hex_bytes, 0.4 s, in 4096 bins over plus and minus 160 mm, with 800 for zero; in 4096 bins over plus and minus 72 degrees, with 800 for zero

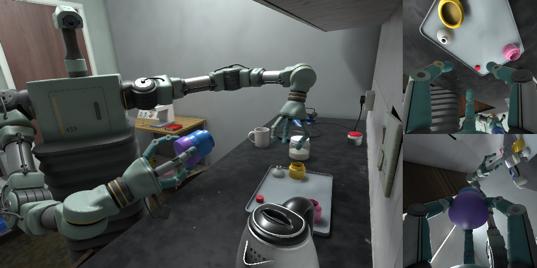R -55 202 484, 80 -25 54, -43 39 82, 63, tips 0 -41 146, 33 19 146, -36 17 146. L 283 296 736, -26 95 -19, 71 6 -70, 72, tips 0 44 147, 38 -22 147, -38 -22 147. Base. Camera 469, -2 31 95, 100 8 0

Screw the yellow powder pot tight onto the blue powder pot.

80C7F78067FD7F83F9A968008008007FE7F27F77FA812803BAC904A4C73795B5467F0800800800800800800800800800800800800
